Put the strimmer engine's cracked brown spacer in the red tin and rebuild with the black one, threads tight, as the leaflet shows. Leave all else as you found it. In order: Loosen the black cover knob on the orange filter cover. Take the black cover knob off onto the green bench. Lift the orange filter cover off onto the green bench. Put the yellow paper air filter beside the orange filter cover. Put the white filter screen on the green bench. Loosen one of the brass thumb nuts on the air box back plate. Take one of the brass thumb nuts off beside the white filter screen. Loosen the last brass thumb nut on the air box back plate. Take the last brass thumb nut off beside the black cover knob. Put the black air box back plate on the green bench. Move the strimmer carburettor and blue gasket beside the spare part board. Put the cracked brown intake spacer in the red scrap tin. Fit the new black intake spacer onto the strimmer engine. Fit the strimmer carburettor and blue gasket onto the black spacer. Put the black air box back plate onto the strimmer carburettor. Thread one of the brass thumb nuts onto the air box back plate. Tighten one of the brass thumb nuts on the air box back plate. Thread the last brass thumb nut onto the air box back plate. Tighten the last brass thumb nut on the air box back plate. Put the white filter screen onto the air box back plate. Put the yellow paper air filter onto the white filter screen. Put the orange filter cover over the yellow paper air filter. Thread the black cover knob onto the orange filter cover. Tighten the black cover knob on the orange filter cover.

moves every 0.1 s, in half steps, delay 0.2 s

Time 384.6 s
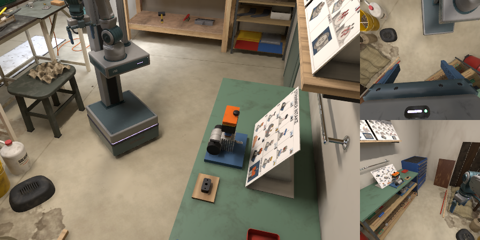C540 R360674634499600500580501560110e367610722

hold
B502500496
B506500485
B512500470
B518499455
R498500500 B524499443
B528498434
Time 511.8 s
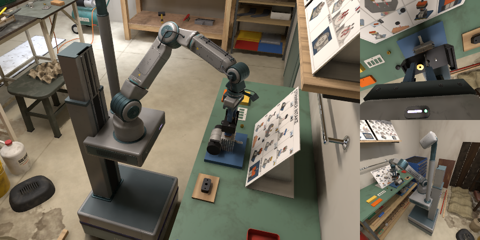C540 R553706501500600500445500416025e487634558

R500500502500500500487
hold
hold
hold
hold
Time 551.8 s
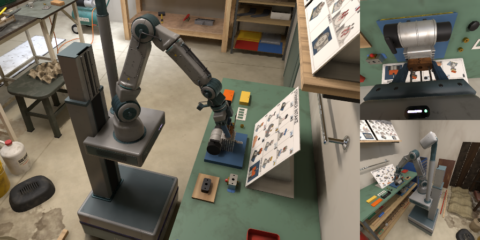C540 R552719495540591489527500596061e462614528

R500442498
R500440498
R494444494
R480452484
R471468459500502500500
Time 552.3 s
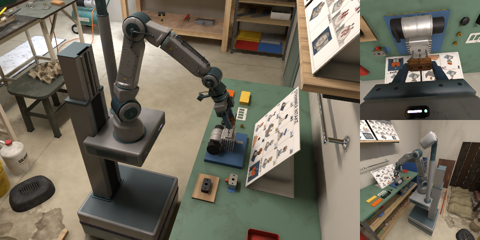C540 R552704495541591489527500596061e452611525

R467488425500504500500
R470506397500506500500
R476512382500506500500e536506503
R482516378500506500500
R488518378500506500500
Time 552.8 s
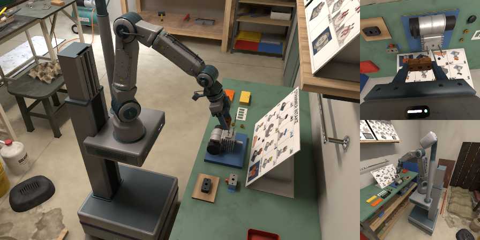C540 R544699477540591488530500595061e450610521

R490518376498508500500
R494520376498508500500
R498522378500508500500
R498522376500506500500
R496522376500506500500
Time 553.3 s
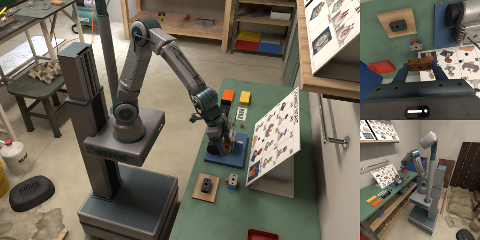C540 R541704444539591485536500593061e470616515

R496522376498508498500e563546433
R500522378498508498500
R506522378500508500500
R518524380500508500500
R532526385500508500500
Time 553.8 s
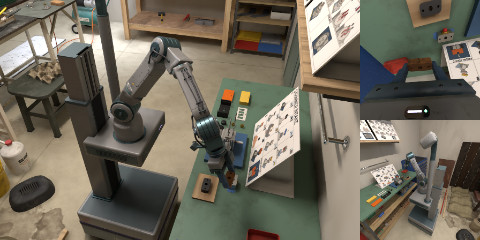C540 R541710415538591483541500591061e484626500

R550526393498508498500
R568528399498508498500
R578526413498508498500
R581524431498506500500
R573518449498504498500
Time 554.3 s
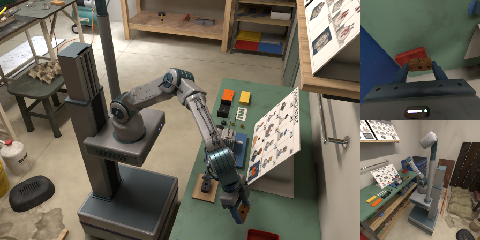C540 R552718383536591481548499588061e497654472

R555512467500504498500
R534506481
hold
hold
R502496502
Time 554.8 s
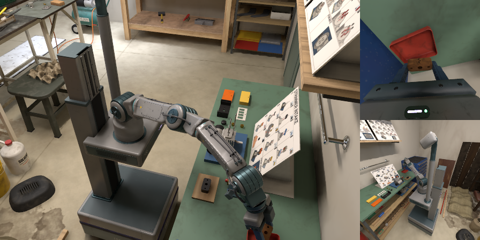C540 R566722372536591480551499586061e497674458

hold
hold
hold
R500516496
R500538490
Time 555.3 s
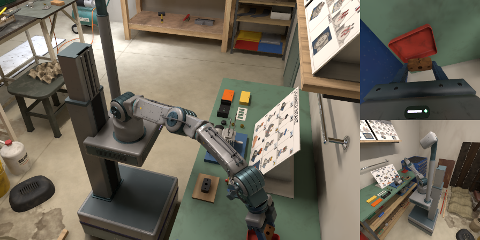C540 R567722372536591480551499586061e497674458

R498568482
R496584478
R496582482
R500564490
R500540496
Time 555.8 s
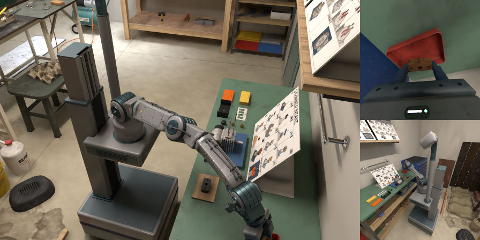C540 R566737369536591480551499586061e497681455

R500526500
hold
R500502502
hold
hold
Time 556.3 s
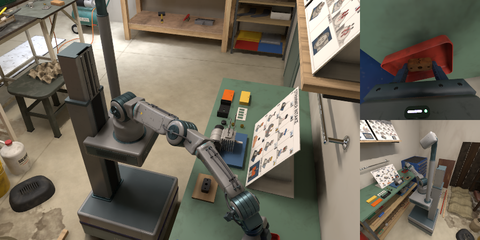C540 R566745368536591480551499586061e498685454

R500502500500500500513
hold
hold
hold
R500488500
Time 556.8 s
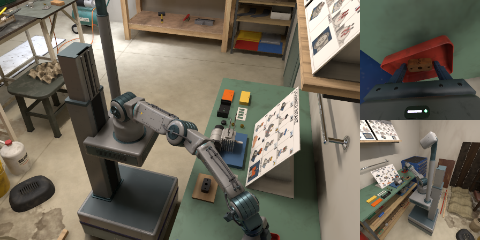C540 R566746368536591480551499586074e498685454

R500470500
R496446504e502478506
R488426510
R476428524500496500500
R457448535500494500500
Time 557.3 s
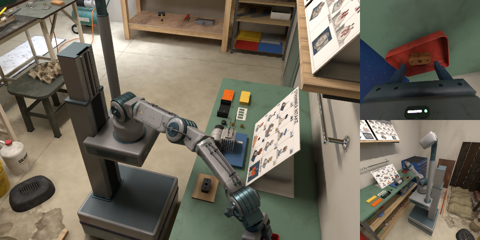C540 R566738368536591480551499586074e498683455

R447468547500494500500
R435474559500494502500
R423474571500492502500
R420480583500490500500e471398575
R424486591500490500500
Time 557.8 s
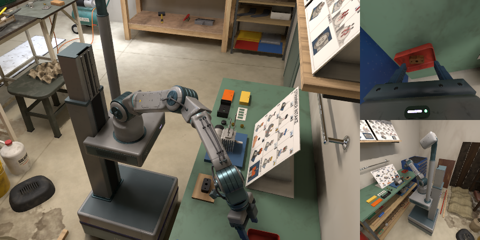C540 R550725382537591481545500589074e496652473

R432492599500492502500
R438496603500492502500
R446502607502490502500
R450508607502490502500
R454510609500490502500
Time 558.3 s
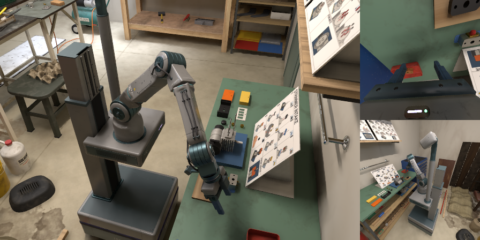C540 R533723408539591484538500593074e484629492

R454510611500490500500
R454516601502492500500e445462547
R454526585502492502500
R465532559500492502500
R475530532
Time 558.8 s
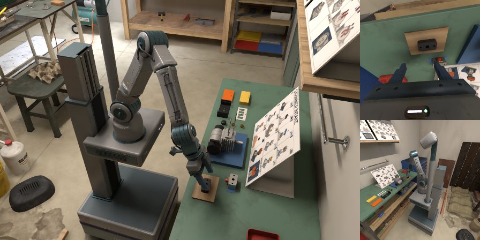C540 R521727435540591487530500595074e469618505

R486522510
hold
hold
hold
hold
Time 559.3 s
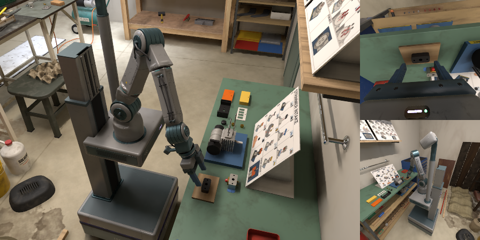C540 R517732439540591488528500596074e467617504

R508516500500498500508
R516532498
R522546494502498500500
R522548494
R520540496
R512526498
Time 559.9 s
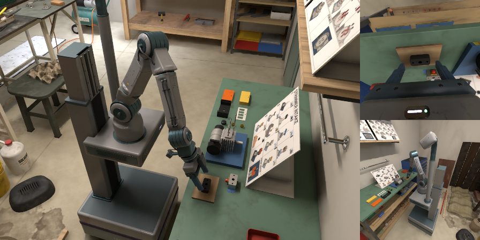C540 R521739439540591489527499596082e474621499

R504512498
hold
hold
hold
R500500500500500500476
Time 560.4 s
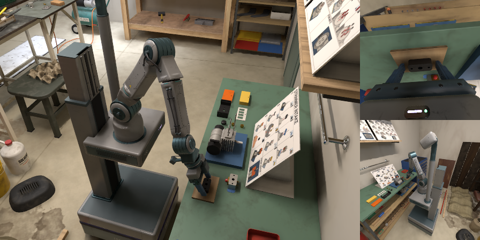C540 R523744438541591489527499596082e477623497

hold
hold
hold
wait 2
R500488500
R500470500500500500496
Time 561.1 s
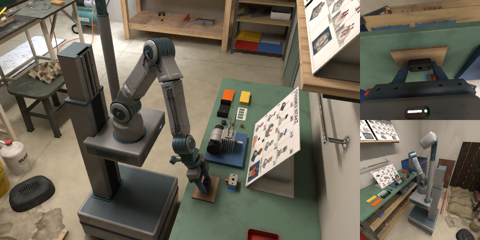C540 R523744438541591489527499596061e477623497

R502444502
R504416504
R514402518
R527404540
R541416559
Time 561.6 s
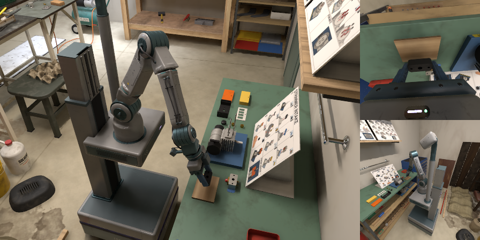C540 R524727440541591489527500596061e468617506

R547426569e457480551
R549434575
R551438581
R546444585
R542454593
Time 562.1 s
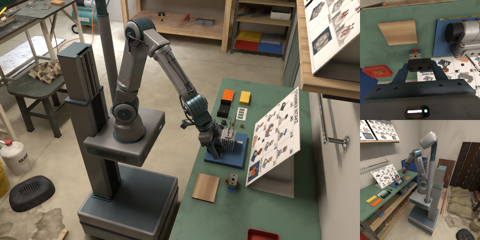C540 R535709456541591489527500596061e458613516

R534468601500502500500
R524482606
R522492602
R524500590
R525506572
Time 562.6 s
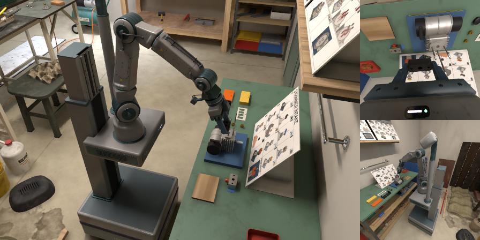C540 R545700482541591488527500596061e448610520

R519508548
R512504524
hold
R502500502
hold
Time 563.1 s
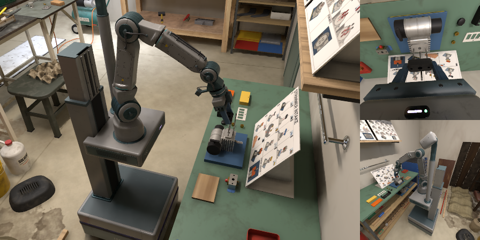C540 R550701496541591488528500596061e448610523

R500500500
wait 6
R504502500
R506506498
R506506498
R506504498
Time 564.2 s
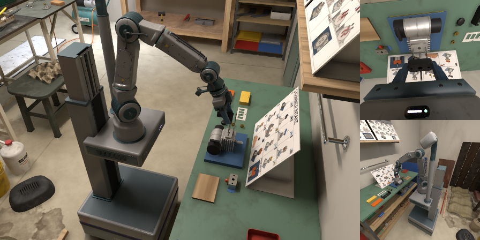C540 R550701496541591488528500596061e449610523

R506504498
R504506500
R502506500
R500508500
R500510498
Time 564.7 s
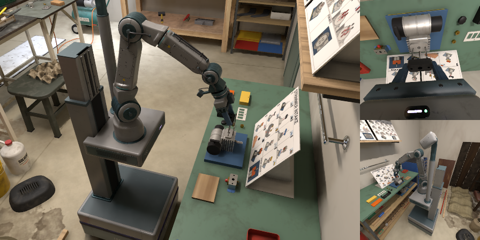C540 R552703495541591488528500596061e451611524

R500510500
R500510500
R500512500
R500512500
R500510500
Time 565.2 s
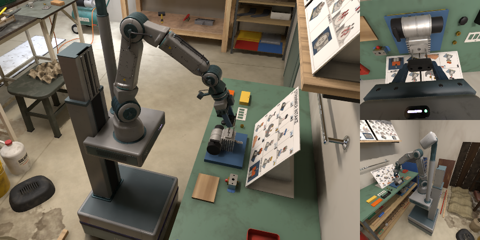C540 R552705495541591488527500596061e453611525

R498510500
R498512500
R500512500
R500510500
R500510500
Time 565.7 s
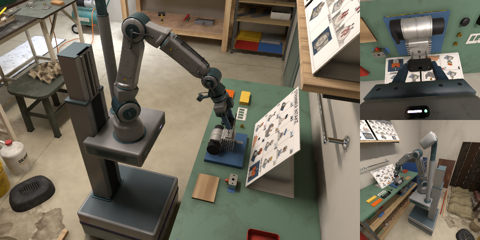C540 R552708495541591488528500596061e454611525

R500510500
R500512500
R500510500
R500510500
R500512500e510502508
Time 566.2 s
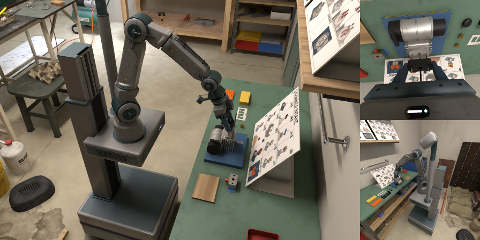C540 R552711495541591488527500596061e456612526

R500512498
R500510500
R498510498
R500510500
R500512500
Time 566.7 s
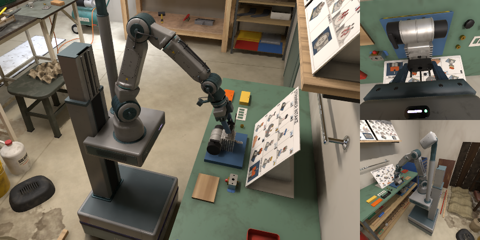C540 R552715495541591488528500596061e459613527

R500512500
R500510500
R500510500
R500512500
R500512500
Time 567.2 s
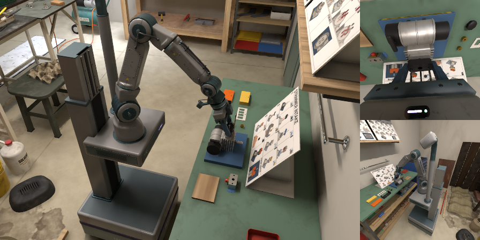C540 R552718495541591489527500596061e461613527

R500510500
R500508500
hold
hold
R500500500500500500500
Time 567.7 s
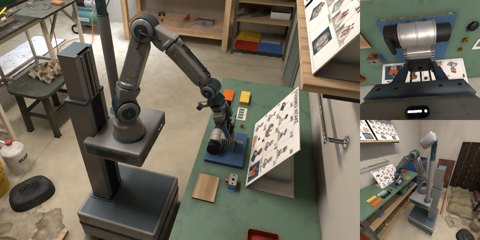C540 R552720495541590489528500596061e462613527

hold
hold
hold
R500500500500500500521
hold
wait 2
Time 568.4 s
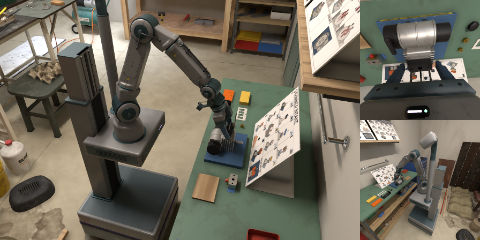C540 R552720495541591489527499596082e462613527

R498496500
R492480502
R484458504
R472430507
R464418499
R461428465
